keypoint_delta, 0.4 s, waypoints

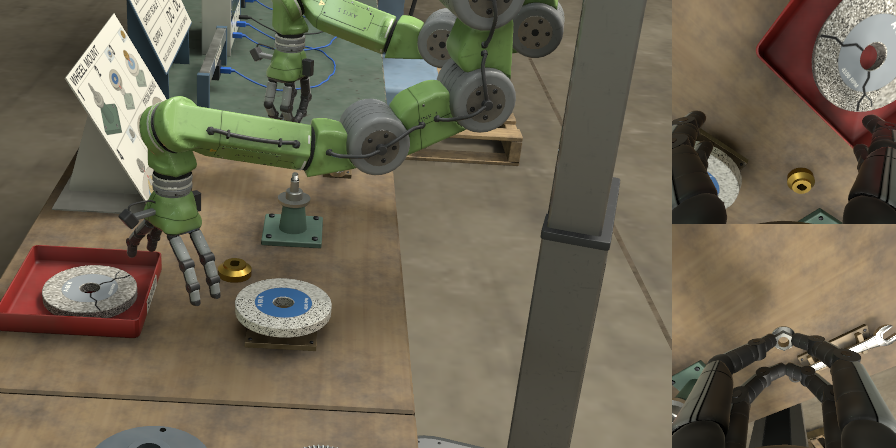R -56 773 1978, 0 100 0, 48 0 88, 14, tips 18 -15 146, 18 16 146, -18 7 142, -18 -4 143. L -212 827 1416, -1 100 0, -66 -1 75, 126, tips 19 90 136, 18 -90 136, -18 -90 136, -18 90 136. Base. Camera 895, 3 45 89, 100 -6 0

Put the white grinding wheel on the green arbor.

R500500500507500513494500489t500514494i498475487m500488494r500512494 L649478466498499501499501502i500500500m500500500r500500500 B500500500
